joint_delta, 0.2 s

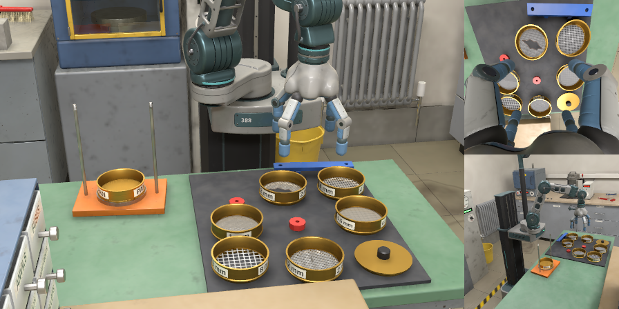R joints 38 -64 16 95 1 70 -17, 540 60 201, 0 -1 -100, 75 66 -1, 135, tips 0 -77 158, 77 0 158, 0 77 158, -77 0 158. Torso joints 575. Base. Camera 1612 -211 707, -89 10 -45, 11 99 0

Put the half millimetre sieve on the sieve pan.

R477483572462496463543501t500500500i500500500m500500500r500500500 B500500500
